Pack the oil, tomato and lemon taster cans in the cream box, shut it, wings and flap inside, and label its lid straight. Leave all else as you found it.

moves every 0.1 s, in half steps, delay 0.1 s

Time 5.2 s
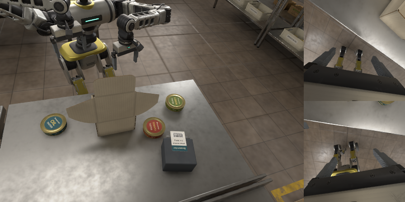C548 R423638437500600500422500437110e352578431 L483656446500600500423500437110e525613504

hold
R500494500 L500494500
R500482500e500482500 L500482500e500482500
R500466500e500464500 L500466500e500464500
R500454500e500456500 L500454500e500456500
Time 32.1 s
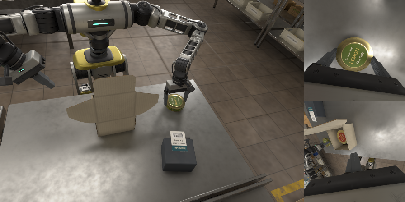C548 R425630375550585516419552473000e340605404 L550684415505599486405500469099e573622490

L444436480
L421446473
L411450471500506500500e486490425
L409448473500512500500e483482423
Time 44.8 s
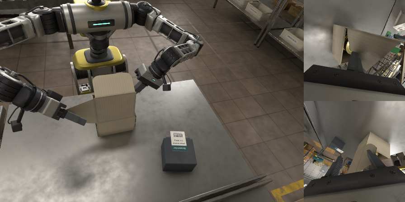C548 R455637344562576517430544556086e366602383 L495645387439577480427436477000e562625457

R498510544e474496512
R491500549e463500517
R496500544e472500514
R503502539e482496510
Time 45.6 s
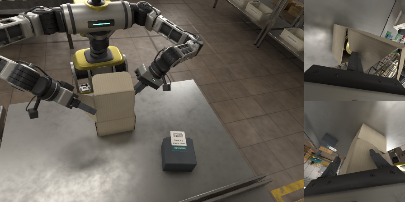C548 R458639361561577519430541558090e362602385 L495645387439577480427436477000e562626457

R524500528
R525500524
R527500522
R528500518
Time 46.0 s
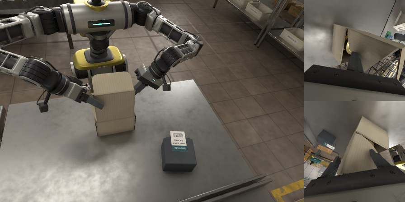C548 R463639367561577520429541558090e363601385 L495645387439577480427436477000e562626457

R524500516
R511506522 L497506508
R499516532 L494514517
R490524539 L493522523
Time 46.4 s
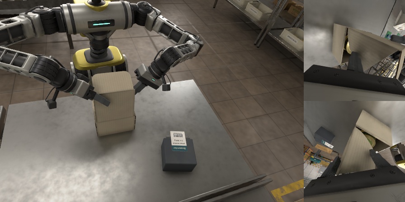C548 R467640371561577520429541557090e365601384 L494646388439576480427436477000e563626458

R488530539 L492528527
R489534535 L490534527
R490532531 L492534525
R493522519502500500500 L496520514
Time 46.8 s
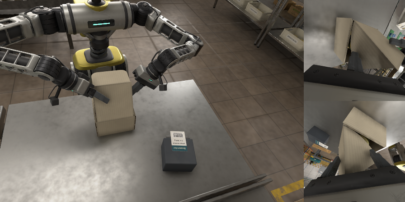C548 R465647379561577519430542558091e361603386 L492653394439577480427436477000e564629462

R497508508 L499506504
hold
hold
R489506507500502500508 L511486522
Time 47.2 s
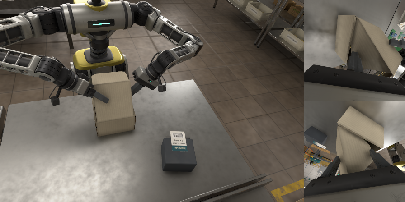C548 R464648381562576520430542558091e360604386 L492654395439577480427436477000e565630464

R476510511500502500517 L518472547500502500500
R472512514e473498516 L507456564500502498500e523470540
R474512514 L490448567503500494500
R478512513 L467450560503500492500
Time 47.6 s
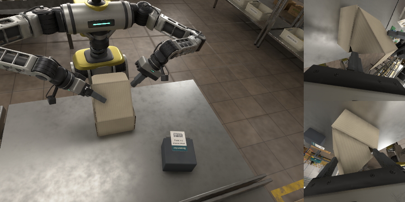C548 R459651383562576519431542559108e356604389 L494647405440577481426437477000e568626470

R484512512 L445460545503500492500
R490510511 L424478520503502494500
R495510509 L413496500503502494500
R497506508 L412504492503500494500
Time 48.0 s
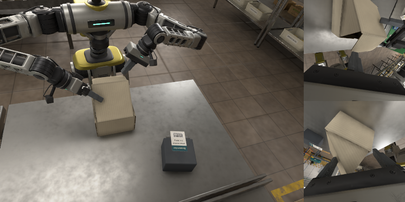C548 R456653386562576519431542559108e352605391 L481640413444581482423441476000e567621465

L421508489
L450520485500500498500
L481534479498500498500
L499536476493494495500
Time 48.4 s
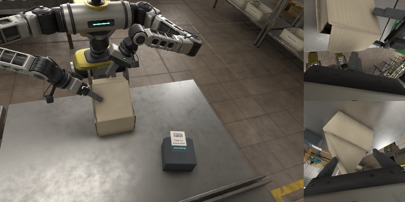C548 R456653386562576519430542559108e352606391 L467644410447583483421444475000e558621450

L505534477485488490500
L506528475482486487500
L506524473482488487500e497492493
L508520473486490488500
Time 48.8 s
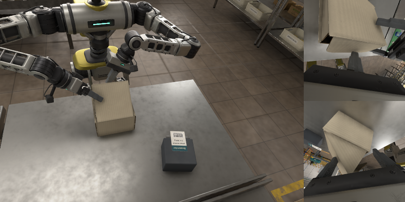C548 R456653387562576519430542559108e352606391 L467651404455584470419447475000e557622449

R500502500 L507518477489492490500
R499504504 L506518487493494495500
R497506506500500500503 L502518498
R497510510 L500510502500500500500
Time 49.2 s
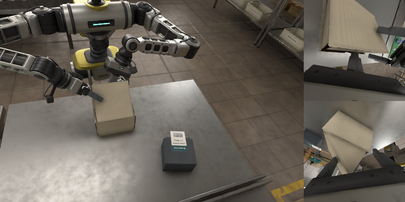C548 R456654387562576519430542559108e352606392 L469655400461584462417450474000e556622447

R496512512
R496514514 L500500502
R496514512 L499500504
R497508508
